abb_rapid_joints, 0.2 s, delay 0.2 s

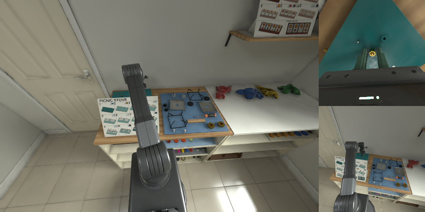R joints -12 74 37 0 70 -127, 779 81 67, 0 0 -100, -66 -75 0, 23. Torso joints 536. Base. Head -6 46. Camera -86 -8 759, 69 -8 -72, -11 -99 0
MoveAbsJ [-11.6,73.7,36.7,0.2,69.6,-127.3], vmax, fine, tool0;
g_MoveTo 22.9;
Set_torso [535.8];
Set_base [0.0,0.0,0.0];
Set_head [-6.2,45.9];

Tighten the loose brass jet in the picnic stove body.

MoveAbsJ [-11.6,73.6,36.9,0.0,69.4,-133.9], vmax, fine, tool0;
g_MoveTo 9.9;
